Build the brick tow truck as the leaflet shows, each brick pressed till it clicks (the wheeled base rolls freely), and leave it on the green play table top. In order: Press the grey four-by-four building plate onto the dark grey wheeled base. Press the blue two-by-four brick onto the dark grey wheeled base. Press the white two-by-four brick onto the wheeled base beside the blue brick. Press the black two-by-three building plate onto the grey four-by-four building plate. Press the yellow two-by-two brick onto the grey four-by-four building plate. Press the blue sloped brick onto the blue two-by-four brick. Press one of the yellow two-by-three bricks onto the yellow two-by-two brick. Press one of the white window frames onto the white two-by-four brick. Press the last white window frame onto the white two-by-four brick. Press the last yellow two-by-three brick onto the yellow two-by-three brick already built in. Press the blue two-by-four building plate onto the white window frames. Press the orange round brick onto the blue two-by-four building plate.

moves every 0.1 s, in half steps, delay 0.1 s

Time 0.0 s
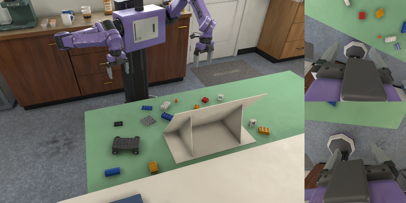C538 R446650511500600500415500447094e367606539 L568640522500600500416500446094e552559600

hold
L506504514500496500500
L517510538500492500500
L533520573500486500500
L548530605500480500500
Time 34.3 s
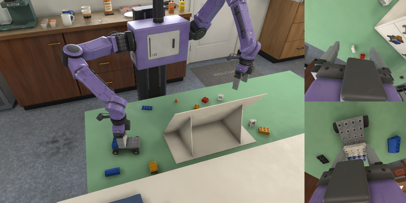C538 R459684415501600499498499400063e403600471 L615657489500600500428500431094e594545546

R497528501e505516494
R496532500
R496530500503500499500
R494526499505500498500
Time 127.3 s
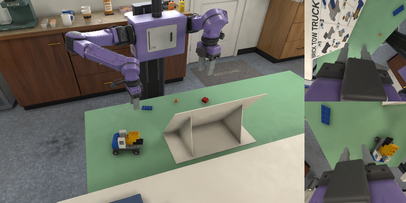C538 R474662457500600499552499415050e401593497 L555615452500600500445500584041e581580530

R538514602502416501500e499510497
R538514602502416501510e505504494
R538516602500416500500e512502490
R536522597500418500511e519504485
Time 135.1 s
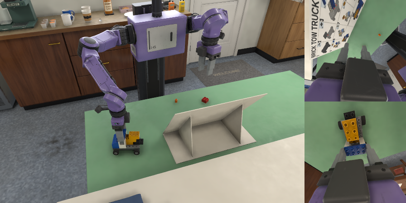C538 R459672414500600500498500400063e419596484 L555614453500600499445500584041e581580530

R497500501
hold
hold
hold
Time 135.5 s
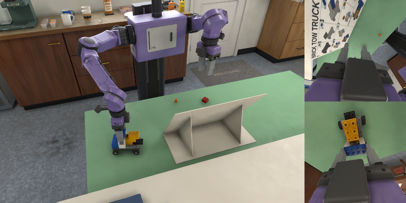C538 R459672414500600500498500400063e418596484 L555615452500600500445500584041e581580530

hold
hold
hold
R499500502500500500514
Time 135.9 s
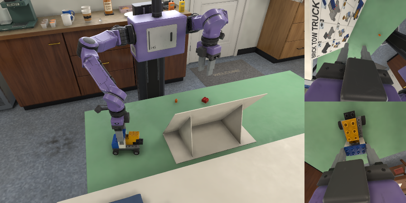C538 R459672414500600500498500400065e418596484 L555615452500600500445500584041e581580530

R500500500500500500510
hold
hold
R502494501
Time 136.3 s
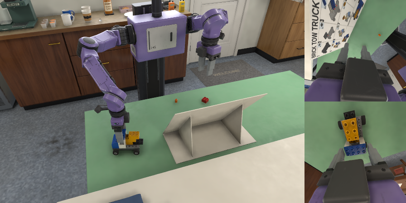C538 R459672414500600500498500400073e418596484 L555615452500600500445500584041e581580530

R503470504
R509446513e489480508
R534440544e479474514
R562450576e475472519
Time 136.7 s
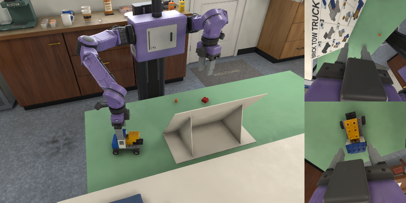C538 R462665418500600500498500400073e416593486 L555615452500600500445500584041e581580530

R586472604e481474515
R597490619e489474512
R600502625502502501500e499478506
R601506628502502501494e512480499
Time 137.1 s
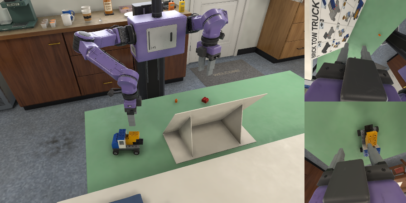C538 R478663437500600499498499400071e414589488 L555615453500600500445500584041e581580530

R603506629
R603506629501502498493
R603508629
R603508629503502499493e562474484
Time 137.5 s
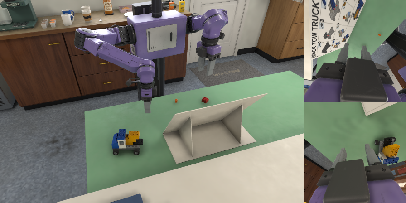C538 R493663456500600499497499400060e419584487 L555615453500600500445500584041e581580530

R603508629e574476482
R603508629502500501493e585476483
R603508629e597474486
R603508629501500498492e607474492
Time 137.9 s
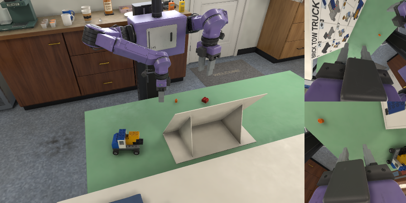C538 R513665479499600500497500400038e433580484 L555615452500600500445500584041e581580530

R603508629501502498500e614476497
R598514621501502498496e615482503
R580542599e607504501
R556568571e587526497
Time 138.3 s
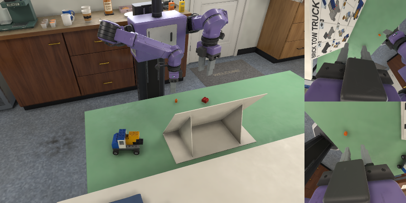C538 R528669498499600499496499400034e452577484 L555614453500600500445500584041e581580530

R531582540e560540492
R513580518
R504562506
R501542503
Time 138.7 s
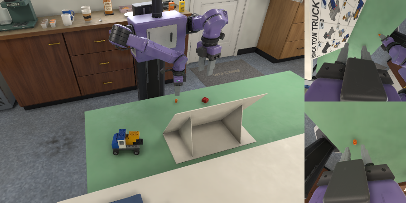C538 R531681501500600500496500400034e461583483 L555615452500600500445500584041e581580530

R502522501
hold
hold
hold
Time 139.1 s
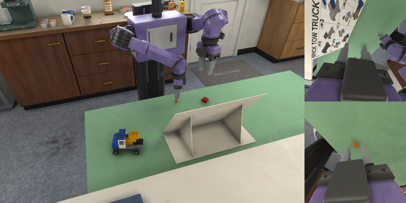C538 R531683501500600500496500400034e462584482 L555615452500600500445500584041e581580530

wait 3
R497516501
R495534502
R495544502e508528493
R497540501
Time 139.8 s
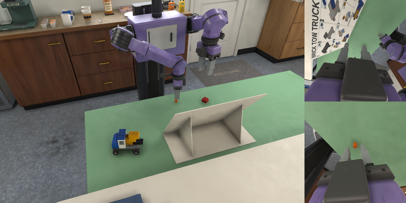C538 R530686501500600500496500400034e463586482 L555615453500600499445500584041e581580530

R497534501
R499528502
R499518502
hold
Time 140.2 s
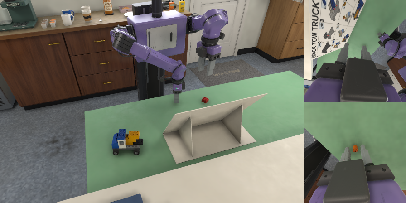C538 R530692502500600500496500400034e464590481 L555615452500600500445500584041e581580530

hold
R500500500500500500472
hold
hold
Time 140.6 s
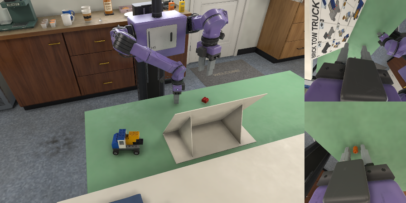C538 R530693502500600500496500400016e464590481 L555615452500600500445500584041e581580530

hold
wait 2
R500472500
R500440500e478464504
R500396500e466442510
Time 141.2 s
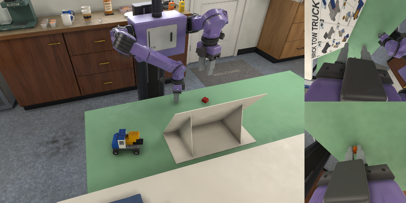C538 R530687502500600500496500400015e463587482 L555615452500600500445500584041e581580530

R496370495e454432515
R478368473e432436515
R455386443e409452512
R428424412e390480505
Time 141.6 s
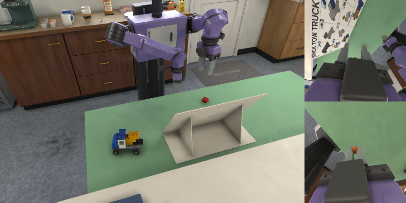C538 R526666496501600500496500400015e452577484 L555615453500600499445500584041e581580530

R410456389502498501500e382502503
R399478377e384518504
R395486370e390526509
R395488370e399528514
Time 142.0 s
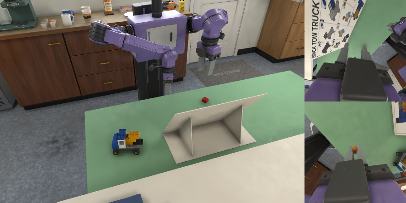C538 R509661476501600501497501400015e432578485 L555615452500600499445500584041e581580530

R394490370e413530516
R394490370499498502500e424530517
R394490370e438528516
R394488370e451526513
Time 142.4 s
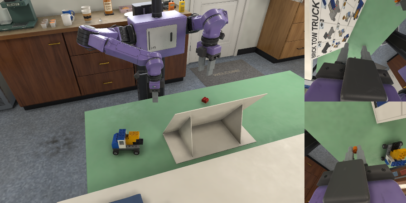C538 R494660457501600501497501400015e419584488 L555615452500600499445500584041e581580530

R394488370e463524510
R394488372e475524505
R399490377
R406492385499498502500
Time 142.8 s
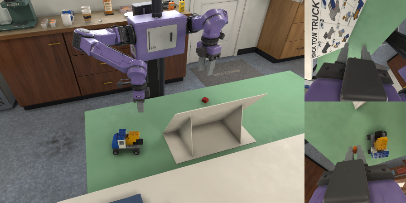C538 R477658436501600501498501400015e414588489 L555615452500600499445500584041e581580530

R414494396
R426504411
R441516427497500501500
R460532451
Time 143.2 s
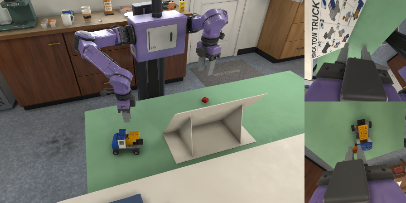C538 R463658419500600501498501400015e416590487 L555615452500600499445500584041e581580530

R476542472
R488540487
R496530495
R498518499
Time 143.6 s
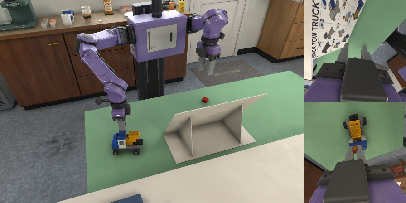C538 R461664416500600500498500400015e417592486 L555615452500600500445500584041e581580530

hold
hold
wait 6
R500504500
R500508500e498510499
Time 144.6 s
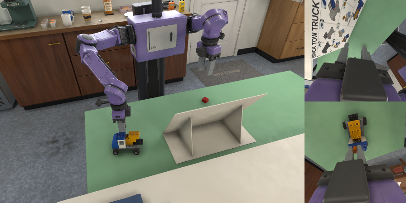C538 R461665416500600500498500400015e417593486 L555615452500600500445500584041e581580530

R500512500
R500512500
R500510500
R500508500
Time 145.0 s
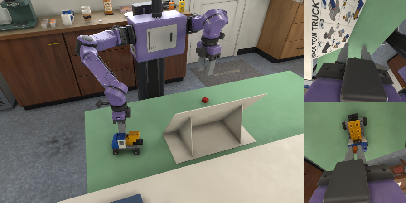C538 R461667416500600500498500400015e417594485 L555615452500600500445500584041e581580530

R500510500
R500512500
R500516500501500498500
R500518500
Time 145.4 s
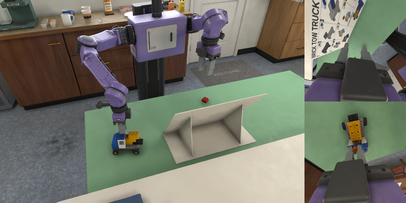C538 R461669416500600500498500400015e417595485 L555614453500600499445500584041e581580530

hold
R500512500502500501500
R497508501
R497504501
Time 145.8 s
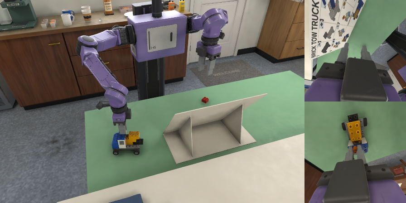C538 R461669416500600500498500400015e417595485 L555614453500600499445500584041e581580530

R497502501500500500500
hold
R500502500
hold
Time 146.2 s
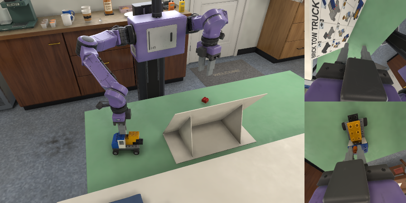C538 R460669416500600500499500400015e417595485 L555615453500600500445500584041e581580530

hold
hold
hold
R500502500500500500514
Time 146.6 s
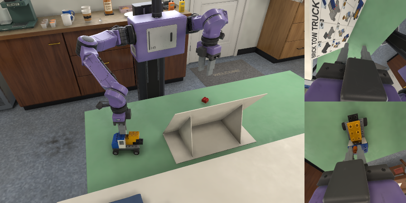C538 R461669416500600500499500400015e417595485 L555614453500600499445500584041e581580530

R500502500500500500511
hold
hold
R500484500
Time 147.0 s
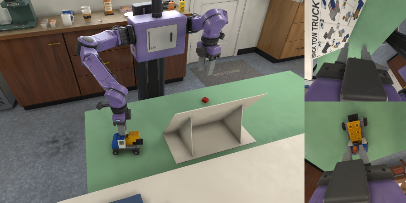C538 R461669416500600500499500400026e417595485 L555615452500600500445500584041e581580530

R500460500
R499428506500500500506
R498396517e480466517
R497386541500500500532
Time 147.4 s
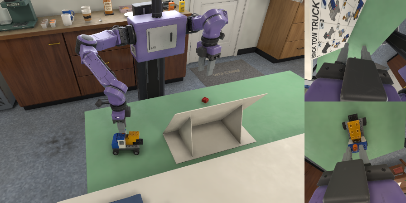C538 R461662416501600500499500400032e415591487 L555615452500600500445500584041e581580530

R491396574
R490420589502500501533
R490446585502500501500
R494468560
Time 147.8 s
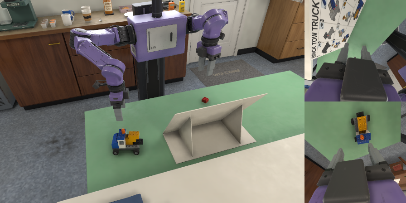C538 R459644430501600499498499400094e406586494 L555614453500600500445500584041e581580530

R497484532
hold
hold
hold
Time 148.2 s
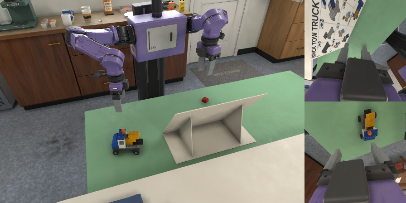C538 R459642433500600500499500400094e403586496 L555615452500600500445500584041e581580530

hold
hold
hold
hold
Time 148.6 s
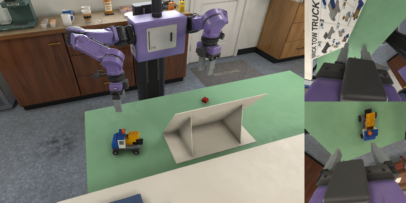C538 R459642434500600500498500400094e403586496 L555615452500600500445500584041e581580530

hold
hold
hold
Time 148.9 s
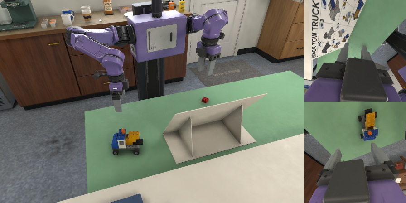C538 R459642434500600500498500400094e403586496 L555615452500600500445500584041e581580530

hold
hold
hold
hold
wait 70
done
